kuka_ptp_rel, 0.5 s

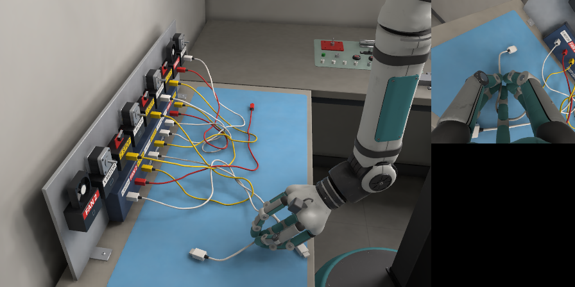R joints -30 64 119 31 -54 110, 561 171 53, 78 -3 -63, -24 -94 -24, 11, tips 0 -14 147, 13 -5 147, 8 11 147, -7 11 147, -13 -5 147. Torso joints 896. Camera 723 708 688, -10 -80 -59, -99 14 -1

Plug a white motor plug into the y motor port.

PTP_REL {A1 1.86, A2 1.40, A3 -5.34, A4 -0.60, A5 4.39, A6 -2.87}
GRIP(11.4)
